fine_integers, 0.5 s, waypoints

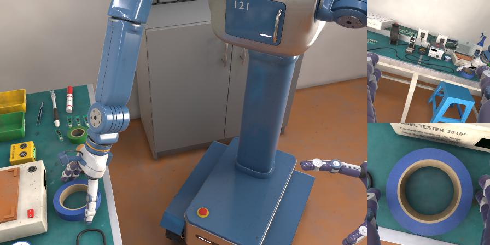R 672 -234 24, 40 -24 -88, -50 -86 0, 126, tips 0 -75 146, 12 74 147, -12 74 147. L 575 307 228, 73 -68 -6, -66 -72 23, 126, tips 0 75 145, 12 -74 147, -12 -74 147. Camera 1066 280 759, -67 -37 -64, -48 88 0
67224,-23398,2395,28296,-7623,6973,12610,0,-7494,14556,1151,7369,14672,-1151,7368,14672,57468,30676,22802,18411,-4876,15858,12610,0,7511,14546,1152,-7406,14654,-1151,-7407,14654

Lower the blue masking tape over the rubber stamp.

67265,-23498,2178,28376,-7537,7010,9000,0,-5713,14573,1152,5756,14689,-1151,5756,14689,57441,30703,22722,18405,-4890,15907,12610,0,7511,14546,1152,-7406,14654,-1152,-7407,14654
